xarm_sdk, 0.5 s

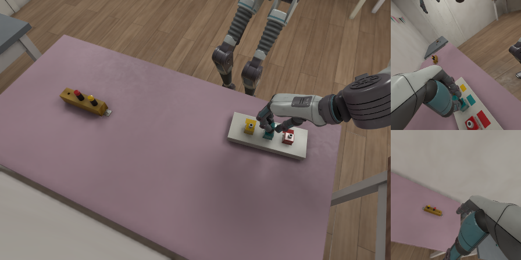R 624 -309 409, 0 0 -100, 100 0 0, 119, tips 21 -14 152, 30 130 154, 6 130 155. L 631 385 84, 3 -4 -100, -20 98 -4, 6, tips 21 -46 153, 34 -72 154, 9 -73 154. Camera 1023 395 648, -37 -29 -88, -60 80 -1
right.set_servo_cartesian([624.4, -308.8, 409.3, 180.0, 0.1, 90.0])
right.set_gripper_position(850)
right.move_thumb(21.3, -13.6, 151.9)
right.move_index(29.9, 129.6, 153.6)
right.move_middle(5.8, 130.3, 154.5)
left.set_servo_cartesian([631.2, 385.2, 83.6, -177.4, 1.1, -168.4])
left.set_gripper_position(46)
left.move_thumb(20.8, -45.5, 152.7)
left.move_index(33.7, -72.0, 154.2)
left.move_middle(8.5, -72.7, 154.1)

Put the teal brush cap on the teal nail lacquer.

right.set_servo_cartesian([625.0, -309.0, 408.8, 180.0, 0.0, 90.0])
right.move_thumb(21.2, -13.5, 151.9)
left.set_servo_cartesian([633.1, 385.9, 83.2, -177.7, 0.3, -191.4])
left.set_gripper_position(0)
left.move_thumb(22.9, -61.2, 147.6)
left.move_index(31.8, -62.8, 151.1)
left.move_middle(8.2, -64.3, 150.5)
